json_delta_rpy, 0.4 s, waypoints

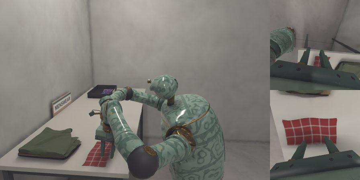R 553 -14 875, 13 -1 -99, 17 -99 4, 61. L 463 263 942, 13 -1 -99, 99 -5 13, 32. Base. Camera 264 1025 1436, 10 -96 -25, -100 -10 0

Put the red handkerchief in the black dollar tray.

{"right": {"position": {"x": 8.1, "y": 11.7, "z": -1.0}, "rotation": {"roll": 1.8, "pitch": 0.6, "yaw": -10.3}}, "left": {"position": {"x": -3.8, "y": 19.6, "z": 7.9}, "rotation": {"roll": 0.1, "pitch": 0.1, "yaw": 0.1}}}
